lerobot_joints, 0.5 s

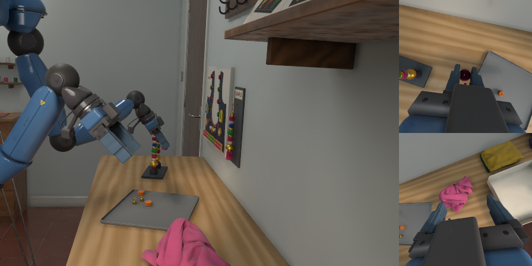R joints 3 10 138 2 -103 -1, 536 -230 316, 70 0 -71, 0 -100 0, 94. L joints 34 14 110 13 -91 -19, 543 465 195, 56 10 -82, 19 -98 0, 25. Torso joints 711. Camera 720 -1113 515, -2 99 -16, 100 3 5
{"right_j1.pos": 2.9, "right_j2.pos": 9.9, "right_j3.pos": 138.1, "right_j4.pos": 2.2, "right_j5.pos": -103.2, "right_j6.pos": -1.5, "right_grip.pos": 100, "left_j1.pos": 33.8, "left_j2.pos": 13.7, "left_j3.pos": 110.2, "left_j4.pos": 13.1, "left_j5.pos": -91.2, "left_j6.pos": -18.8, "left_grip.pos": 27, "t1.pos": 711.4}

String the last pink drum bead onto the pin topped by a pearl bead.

{"right_j1.pos": 2.8, "right_j2.pos": 9.9, "right_j3.pos": 138.1, "right_j4.pos": 2.1, "right_j5.pos": -103.2, "right_j6.pos": -1.5, "right_grip.pos": 100, "left_j1.pos": 46.8, "left_j2.pos": 23.8, "left_j3.pos": 102.3, "left_j4.pos": 18.0, "left_j5.pos": -95.6, "left_j6.pos": -26.0, "left_grip.pos": 0, "t1.pos": 711.4}
